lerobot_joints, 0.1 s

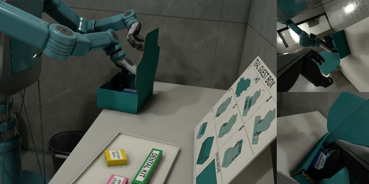R joints 74 -9 -87 67 29 -83 86, 536 103 20, -1 0 -100, 99 -12 -1, 64, tips 15 8 125, 21 86 126, 4 87 125. L joints 35 47 -13 96 109 -63 -133, 567 240 178, 83 -42 -37, 45 89 0, 58, tips 15 -10 124, 21 -83 125, 4 -83 125. Torso joints 269. Camera 746 -1101 456, -14 93 -34, 98 17 7
{"right_j1.pos": 74.3, "right_j2.pos": -9.2, "right_j3.pos": -87.3, "right_j4.pos": 67.1, "right_j5.pos": 28.6, "right_j6.pos": -83.3, "right_j7.pos": 86.4, "right_grip.pos": 67, "right_thumb_x.pos": 15.0, "right_thumb_y.pos": 7.6, "right_thumb_z.pos": 124.5, "right_index_x.pos": 21.3, "right_index_y.pos": 86.4, "right_index_z.pos": 125.7, "right_middle_x.pos": 4.2, "right_middle_y.pos": 86.9, "right_middle_z.pos": 125.5, "left_j1.pos": 34.6, "left_j2.pos": 46.9, "left_j3.pos": -13.1, "left_j4.pos": 96.1, "left_j5.pos": 109.1, "left_j6.pos": -62.7, "left_j7.pos": -132.7, "left_grip.pos": 60, "left_thumb_x.pos": 15.3, "left_thumb_y.pos": -10.1, "left_thumb_z.pos": 124.2, "left_index_x.pos": 21.3, "left_index_y.pos": -83.4, "left_index_z.pos": 125.1, "left_middle_x.pos": 3.9, "left_middle_y.pos": -82.8, "left_middle_z.pos": 124.9, "t1.pos": 268.7}

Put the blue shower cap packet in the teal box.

{"right_j1.pos": 74.3, "right_j2.pos": -9.2, "right_j3.pos": -87.3, "right_j4.pos": 67.1, "right_j5.pos": 28.7, "right_j6.pos": -83.2, "right_j7.pos": 86.4, "right_grip.pos": 76, "right_thumb_x.pos": 15.2, "right_thumb_y.pos": 1.1, "right_thumb_z.pos": 124.5, "right_index_x.pos": 21.3, "right_index_y.pos": 92.0, "right_index_z.pos": 125.7, "right_middle_x.pos": 4.2, "right_middle_y.pos": 93.3, "right_middle_z.pos": 125.5, "left_j1.pos": 34.6, "left_j2.pos": 46.9, "left_j3.pos": -13.1, "left_j4.pos": 96.1, "left_j5.pos": 109.1, "left_j6.pos": -62.7, "left_j7.pos": -132.7, "left_grip.pos": 60, "left_thumb_x.pos": 15.2, "left_thumb_y.pos": -10.4, "left_thumb_z.pos": 124.2, "left_index_x.pos": 21.4, "left_index_y.pos": -83.2, "left_index_z.pos": 125.1, "left_middle_x.pos": 3.9, "left_middle_y.pos": -82.6, "left_middle_z.pos": 124.9, "t1.pos": 268.7}
